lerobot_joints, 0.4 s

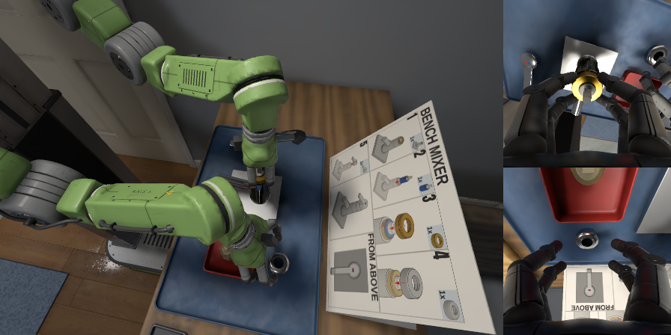R joints -1 9 16 81 147 105 57, 602 -194 909, 34 0 -94, -1 100 0, 69, tips 18 -43 147, 18 42 147, -18 42 146, -18 -42 146. L joints -25 22 30 55 129 136 -102, 555 -22 969, 0 0 -100, 24 -97 0, 27, tips 19 21 146, 18 -21 146, -18 -21 146, -18 21 146. Torso joints 812. Base. Camera 607 -306 1463, -13 51 -85, 98 18 -4
{"right_j1.pos": -0.6, "right_j2.pos": 9.0, "right_j3.pos": 16.4, "right_j4.pos": 81.0, "right_j5.pos": 147.0, "right_j6.pos": 104.6, "right_j7.pos": 57.4, "right_grip.pos": 55, "right_thumb_x.pos": 18.3, "right_thumb_y.pos": -42.8, "right_thumb_z.pos": 146.6, "right_index_x.pos": 18.4, "right_index_y.pos": 42.5, "right_index_z.pos": 146.5, "right_middle_x.pos": -18.4, "right_middle_y.pos": 41.9, "right_middle_z.pos": 146.2, "right_ring_x.pos": -18.4, "right_ring_y.pos": -42.0, "right_ring_z.pos": 146.5, "left_j1.pos": -24.9, "left_j2.pos": 22.3, "left_j3.pos": 29.7, "left_j4.pos": 54.9, "left_j5.pos": 128.6, "left_j6.pos": 136.3, "left_j7.pos": -102.5, "left_grip.pos": 21, "left_thumb_x.pos": 19.2, "left_thumb_y.pos": 21.4, "left_thumb_z.pos": 145.8, "left_index_x.pos": 18.4, "left_index_y.pos": -21.3, "left_index_z.pos": 145.8, "left_middle_x.pos": -18.4, "left_middle_y.pos": -20.9, "left_middle_z.pos": 145.8, "left_ring_x.pos": -18.4, "left_ring_y.pos": 21.0, "left_ring_z.pos": 145.8, "t1.pos": 811.8, "forward.pos": 0.0, "left.pos": 0.0, "turn_left.pos": 0.0}

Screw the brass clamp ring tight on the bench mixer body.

{"right_j1.pos": -0.6, "right_j2.pos": 8.9, "right_j3.pos": 16.4, "right_j4.pos": 81.1, "right_j5.pos": 147.0, "right_j6.pos": 104.6, "right_j7.pos": 57.4, "right_grip.pos": 55, "right_thumb_x.pos": 18.4, "right_thumb_y.pos": -43.0, "right_thumb_z.pos": 146.5, "right_index_x.pos": 18.4, "right_index_y.pos": 42.8, "right_index_z.pos": 146.5, "right_middle_x.pos": -18.4, "right_middle_y.pos": 42.2, "right_middle_z.pos": 146.3, "right_ring_x.pos": -18.4, "right_ring_y.pos": -42.3, "right_ring_z.pos": 146.5, "left_j1.pos": -24.9, "left_j2.pos": 19.4, "left_j3.pos": 36.6, "left_j4.pos": 49.6, "left_j5.pos": 130.6, "left_j6.pos": 133.6, "left_j7.pos": -144.7, "left_grip.pos": 10, "left_thumb_x.pos": 18.1, "left_thumb_y.pos": 5.7, "left_thumb_z.pos": 139.9, "left_index_x.pos": 19.4, "left_index_y.pos": 0.7, "left_index_z.pos": 136.8, "left_middle_x.pos": -17.4, "left_middle_y.pos": 2.2, "left_middle_z.pos": 136.8, "left_ring_x.pos": -17.4, "left_ring_y.pos": -0.9, "left_ring_z.pos": 136.8, "t1.pos": 811.9, "forward.pos": 0.0, "left.pos": 0.0, "turn_left.pos": 0.0}
